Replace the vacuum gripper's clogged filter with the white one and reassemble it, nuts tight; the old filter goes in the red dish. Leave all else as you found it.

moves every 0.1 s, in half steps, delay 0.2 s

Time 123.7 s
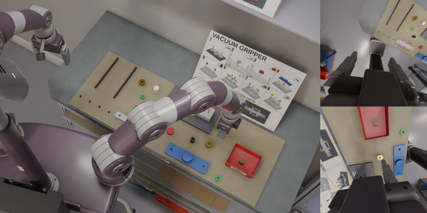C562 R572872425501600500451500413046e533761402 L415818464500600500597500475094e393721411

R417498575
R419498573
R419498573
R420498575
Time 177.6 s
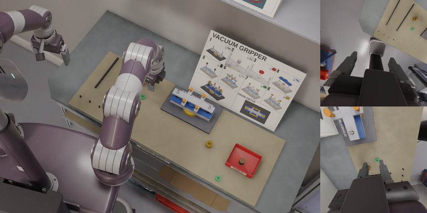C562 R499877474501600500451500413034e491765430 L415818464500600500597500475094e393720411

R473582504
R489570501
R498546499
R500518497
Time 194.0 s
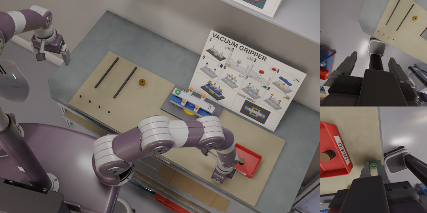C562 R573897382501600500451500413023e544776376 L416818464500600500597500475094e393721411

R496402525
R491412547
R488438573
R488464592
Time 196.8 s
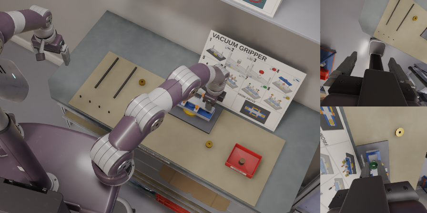C562 R564877452500600500451500413023e528774415 L415818464500600500597500475094e393720411

R498506499
R497506498
R497506498
R497506498
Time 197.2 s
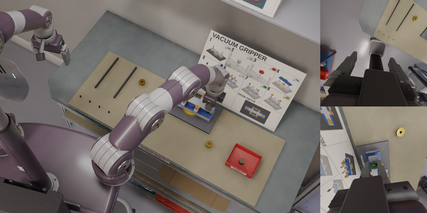C562 R565879452500600500451500413023e528776415 L415818464500600500597500475094e393720411

R498506499
R498506499
R498506499
R497506498
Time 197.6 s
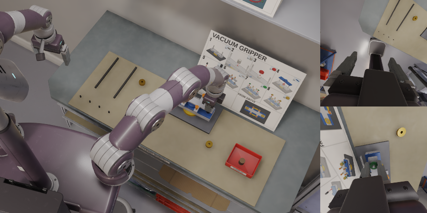C562 R565881452500600500451500413023e528777415 L415818464500600500597500475094e393720411

R497506498
hold
hold
R497500500500500500511
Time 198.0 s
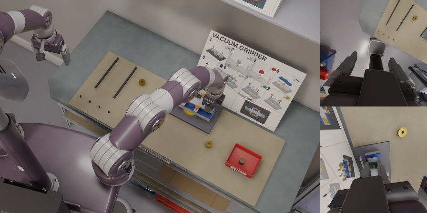C562 R565882452500600500451500413023e528779415 L415818464500600500597500475094e393720411

hold
hold
hold
R497492498500496500500
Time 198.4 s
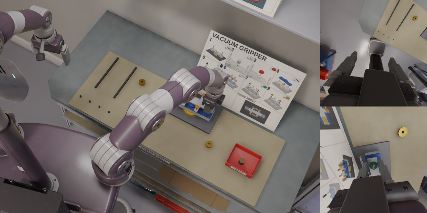C562 R565883452500600500451500413034e528779415 L415818464500600500597500475094e393720411

R497470498500476500500
R499450494500452500507
R497452478500430500500
R498464455500416500500
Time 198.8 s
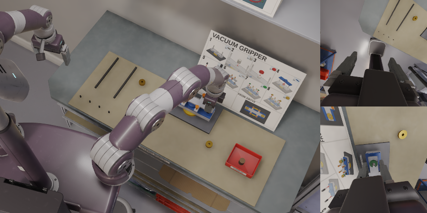C562 R565877452500600500469500405041e528774415 L415818464500600500597500475094e393720411

R501476432500418500500
R502488414499424502500
R501500409499422502500
R500512413499412502500
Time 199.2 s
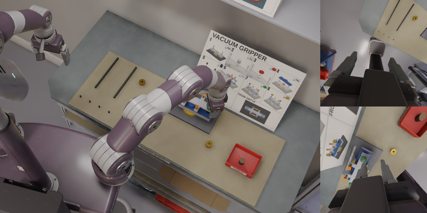C562 R565872438500600501530500405041e529764407 L415818464500600500597500475094e393720411

R497530426499406502500
R498550442499404502500
R498568460498404499500
R499576476498410499500
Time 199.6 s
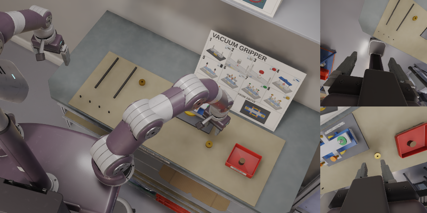C562 R566881421499600500589501455041e533765400 L415818464500600500597500475094e393721411

R496566489500430500500
R498548496501452498500
R497524498501474498500
R497506498
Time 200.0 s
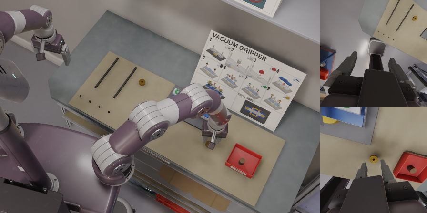C562 R566895419499600500600501501041e536777400 L416818464500600500597500475094e393720411

hold
hold
hold
R497526500
R498550499
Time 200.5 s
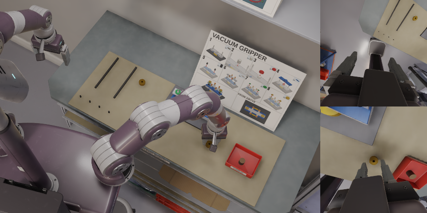C562 R566895419499600500600501503041e536778400 L415818464500600500597500475094e393720411

R497540498
R497518498500500497500
R498504499
hold
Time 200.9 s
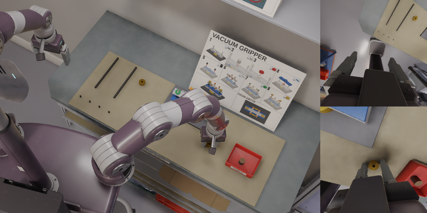C562 R566903419499600500600501503041e537785401 L416818464500600500597500475094e393720411

hold
R497498498500500500479
hold
hold
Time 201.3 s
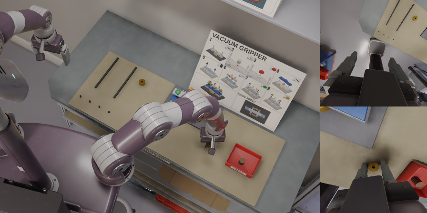C562 R566903419500600500600500503041e537785401 L415818464500600500597500475094e393720411

R497498500
hold
hold
R498472499500476500500
R498442499500452500500
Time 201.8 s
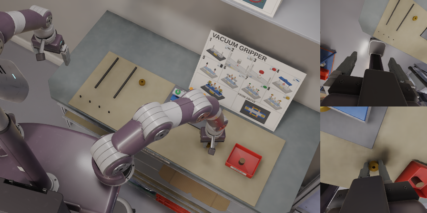C562 R565903419500600500600500505029e537785401 L415818464500600500597500475094e393720411

R498420499500434500500
R499410502499422502500
R500408510499412502500
R498414522499406502500
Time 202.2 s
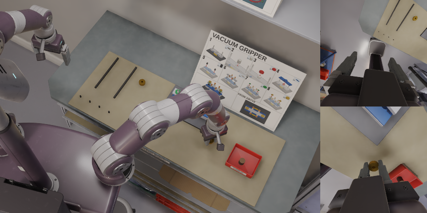C562 R566888419500600500587500549029e535771400 L415818464500600500597500475094e393720411

R498430542499404502500
R497448562500402503500
R499466578502410501500
R497484587503420500500
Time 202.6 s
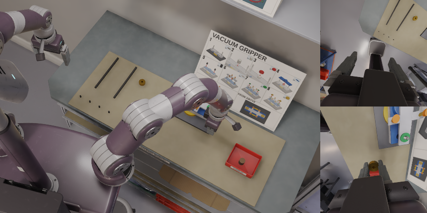C562 R565873428500600499532501595029e530762402 L415818464500600500597500475094e393721411

R497498587501426498500
R495504580501430498500
R497508559502432501500
R498512534502438501500
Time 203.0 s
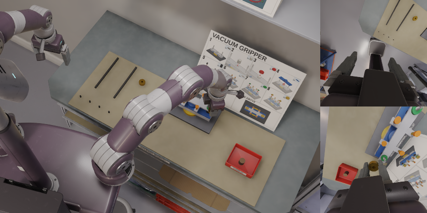C562 R565872447500600499473501596029e528768412 L415818464500600500597500475094e393720411

R497508513503464500500
R498502503
R497506498501498498500
R497510498
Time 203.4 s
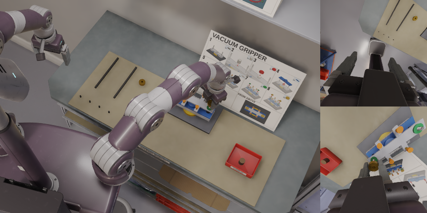C562 R565874452500600500446500584029e528772414 L415818464500600500597500475094e393720411

hold
R497500500
R498498499
hold
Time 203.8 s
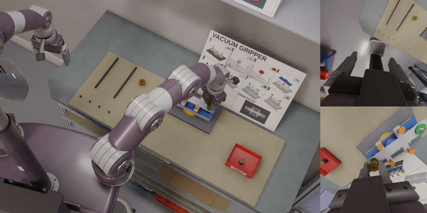C562 R565876452500600500446500584029e528773415 L415818464500600500597500475094e393720411

hold
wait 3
R498500499
R498504499
R497506498
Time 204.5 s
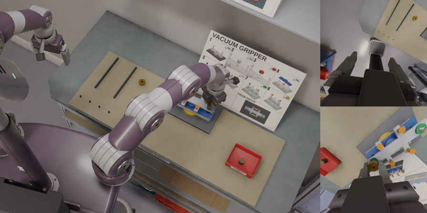C562 R565876452500600500446500584029e528774415 L415818464500600500597500475094e393720411

R497506498
R497506500
R497504500
R497504498
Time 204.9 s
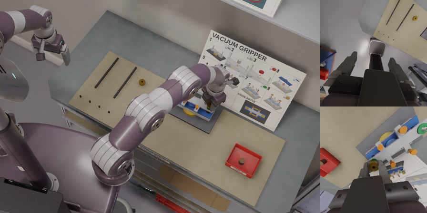C562 R565878452500600500446500584029e528775415 L415818464500600500597500475094e393720411

R497506498
hold
hold
R497498498
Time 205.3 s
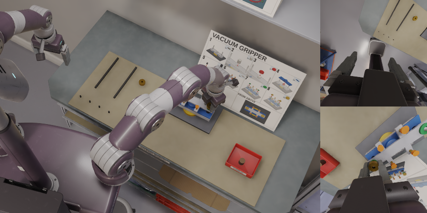C562 R565880452500600500446500584029e528776415 L415818464500600500597500475094e393720411

R497500498
R497502498
R498496499
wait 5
R497498498500550500500
R497500498500600500500
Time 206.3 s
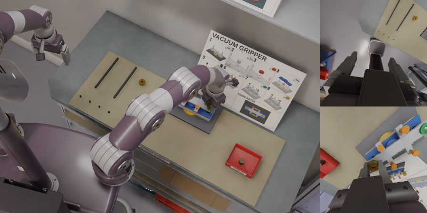C562 R565880452500600500446500584029e528776415 L415818464500600500597500475094e393720411

R497500498500614500500
R497500498500616500500
R498500499500616500500
R497500500500616500500
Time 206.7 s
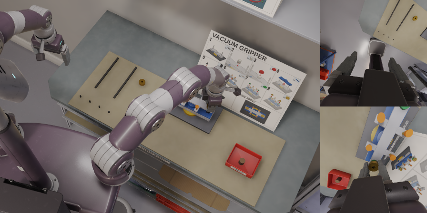C562 R565880452500600500526500597029e528776415 L415818464500600500597500475094e393720411

R497500500500616500500
R497500500500616500500
R497500500500616497500
R497500500500616497500
